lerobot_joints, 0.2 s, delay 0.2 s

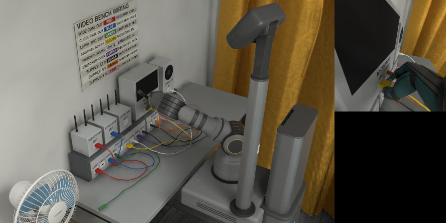R joints -35 59 -65 101 59 12 53, 589 -209 170, 61 -2 -79, -2 -100 1, 6, tips 11 28 104, 12 55 106, 5 38 52. Torso joints 590. Base. Camera -391 1170 1174, 46 -72 -52, -85 -53 0
{"j1.pos": -34.5, "j2.pos": 59.0, "j3.pos": -65.0, "j4.pos": 100.5, "j5.pos": 59.2, "j6.pos": 12.0, "j7.pos": 53.3, "grip.pos": 7, "thumb_x.pos": 11.1, "thumb_y.pos": 27.9, "thumb_z.pos": 103.8, "index_x.pos": 12.4, "index_y.pos": 54.7, "index_z.pos": 105.9, "middle_x.pos": 5.3, "middle_y.pos": 37.9, "middle_z.pos": 52.4, "t1.pos": 589.8, "forward.pos": 0.0, "left.pos": 0.0, "turn_left.pos": 0.0}

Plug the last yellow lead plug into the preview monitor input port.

{"j1.pos": -34.7, "j2.pos": 57.4, "j3.pos": -64.3, "j4.pos": 101.8, "j5.pos": 59.2, "j6.pos": 10.8, "j7.pos": 52.2, "grip.pos": 9, "thumb_x.pos": 10.3, "thumb_y.pos": 26.2, "thumb_z.pos": 103.9, "index_x.pos": 12.1, "index_y.pos": 55.3, "index_z.pos": 106.1, "middle_x.pos": 5.3, "middle_y.pos": 38.0, "middle_z.pos": 52.4, "t1.pos": 589.7, "forward.pos": 0.0, "left.pos": 0.0, "turn_left.pos": 0.0}
